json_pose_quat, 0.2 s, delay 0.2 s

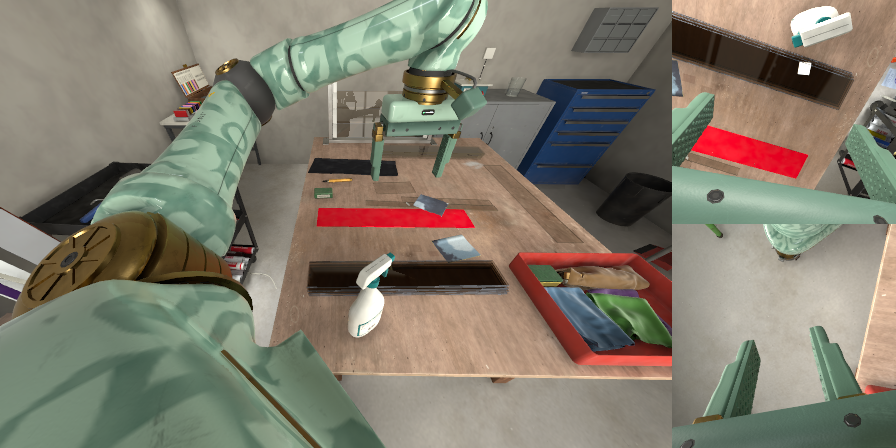R 459 -201 370, -32 0 -95, 35 93 -12, 41. L 438 267 454, 1 0 -100, -83 56 0, 106. Base. Head 50 42. Camera 100 64 660, 48 57 -67, 77 -64 0
{"right": {"position": [0.459, -0.201, 0.370], "rotation": [0.157, -0.188, -0.969, 0.032], "gripper": 0.041}, "left": {"position": [0.438, 0.267, 0.454], "rotation": [0.003, -0.468, 0.884, 0.000], "gripper": 0.106}, "base": [0.000, 0.000, 0.000], "head": [0.872, 0.734]}

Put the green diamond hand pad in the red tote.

{"left": {"position": [0.441, 0.280, 0.453], "rotation": [0.015, -0.468, 0.884, 0.005]}}
